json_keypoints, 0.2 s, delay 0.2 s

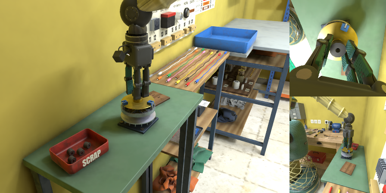R 746 -193 970, 1 0 -100, 81 -59 0, 32. Camera 473 424 1294, 33 -83 -46, -93 -37 -1
{"arm": {"points": [744.8, -193.9, 1090.5, 724.8, -178.0, 970.4, 767.0, -208.9, 970.6]}}

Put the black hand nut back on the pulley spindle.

{"arm": {"points": [745.2, -193.1, 1090.2, 718.5, -177.9, 970.0, 773.6, -209.3, 970.5]}}
